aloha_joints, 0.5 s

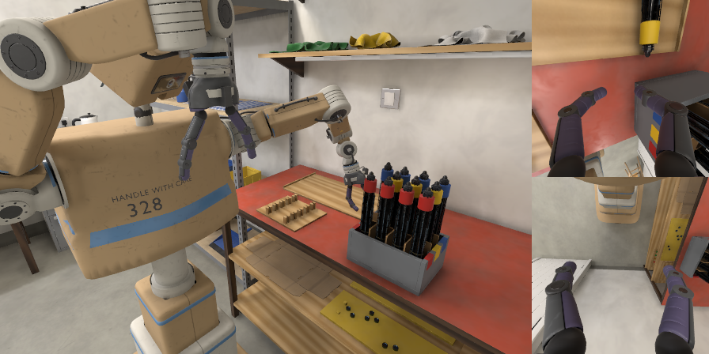R joints 154 -18 -137 56 69 97 -156, 284 33 1270, 0 0 -100, 0 100 0, 126, tips 0 -74 146, 0 74 147. L joints 121 53 113 85 59 6 -50, 218 691 887, 36 3 -93, 93 -2 36, 40, tips 0 29 146, 0 -28 146. Torso joints 516. Base. Camera 718 -245 1447, -69 61 -39, 68 74 -4
[2.105, 0.921, 1.971, 1.489, 1.038, 0.103, -0.875, 0.32, 0.000, 0.029, 0.146, 0.000, -0.028, 0.146, 2.680, -0.310, -2.396, 0.972, 1.200, 1.692, -2.725, 1.00, 0.000, -0.074, 0.146, 0.000, 0.074, 0.147, 0.516, 0.000, 0.000, 0.000]

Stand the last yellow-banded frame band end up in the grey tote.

[2.110, 0.918, 1.961, 1.502, 1.045, 0.097, -0.884, 0.32, 0.000, 0.029, 0.146, 0.000, -0.029, 0.146, 2.693, -0.305, -2.401, 0.987, 1.214, 1.683, -2.716, 1.00, 0.000, -0.074, 0.146, 0.000, 0.074, 0.147, 0.516, 0.071, 0.056, -0.002]
